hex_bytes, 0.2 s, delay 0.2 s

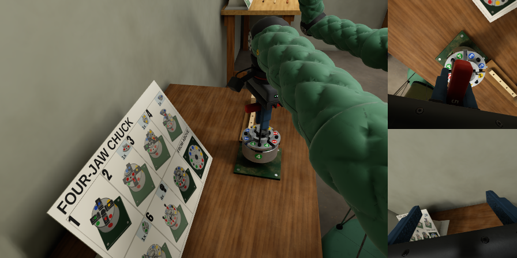R 175 108 996, -94 29 -15, -3 37 93, 110. L 140 415 547, 0 100 0, -26 0 97, 15. Camera 1416, -5 61 79, 100 8 0

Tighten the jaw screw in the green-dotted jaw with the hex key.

80080080080080080000080A8048018007F9292FF4
